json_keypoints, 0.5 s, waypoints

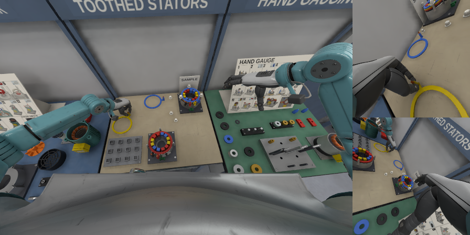R 409 -255 255, 0 0 -100, 70 71 0, 96, tips 15 -30 112, 21 123 113, 4 124 114. L 493 284 27, -1 0 -100, -91 41 1, 1, tips 15 -34 124, 17 -55 125, 6 -44 71. Base. Camera 110 0 612, 51 0 -86, 0 -100 0
{"right": {"points": [408.9, -254.4, 374.9, 368.5, -295.8, 254.9, 450.1, -213.4, 255.0], "thumb": [15.5, -29.7, 112.4], "index": [21.0, 123.1, 112.8], "middle": [3.9, 123.7, 114.2]}, "left": {"points": [494.1, 283.7, 146.8, 483.9, 288.1, 26.9, 503.0, 279.4, 26.8], "thumb": [15.2, -33.6, 124.2], "index": [16.6, -55.4, 125.1], "middle": [6.2, -43.8, 71.1]}, "base": [0.0, 0.0, 0.000]}

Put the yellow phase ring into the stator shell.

{"right": {"points": [408.7, -253.5, 374.4, 368.3, -294.9, 254.4, 449.9, -212.5, 254.5], "thumb": [15.4, -29.7, 112.4], "middle": [4.0, 124.1, 114.1]}, "left": {"points": [493.2, 284.1, 171.6, 484.5, 288.2, 51.6, 502.7, 280.0, 51.7], "thumb": [16.2, -45.5, 121.2], "index": [18.2, -45.4, 122.1], "middle": [6.2, -43.9, 65.3]}, "base": [-0.4, 0.0, 0.000]}
